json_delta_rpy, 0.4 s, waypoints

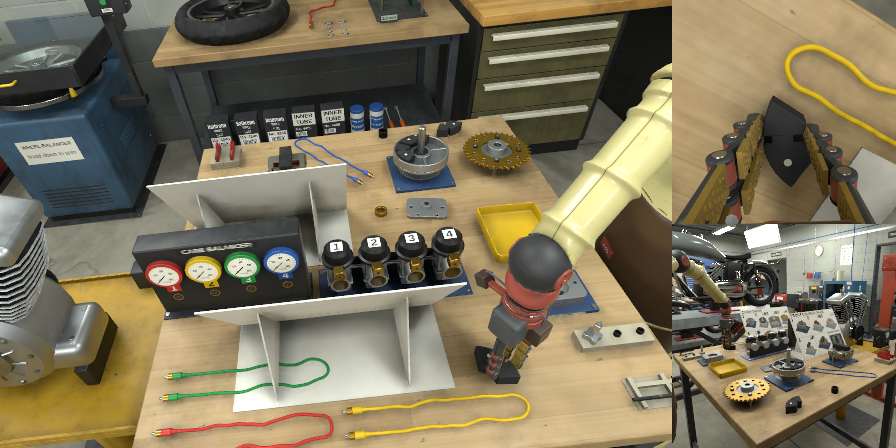R 578 406 42, 0 1 -100, 79 62 1, 40. Base. Camera 806 825 810, 9 -72 -69, -100 -5 -8

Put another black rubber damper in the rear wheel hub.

{"arm": {"position": {"x": 1.1, "y": -9.6, "z": 159.4}, "rotation": {"roll": 0.0, "pitch": 0.3, "yaw": -0.8}, "grip": 0.23}, "base": {"forward": 0.0, "left": 0.1, "turn_left": 0.0}}
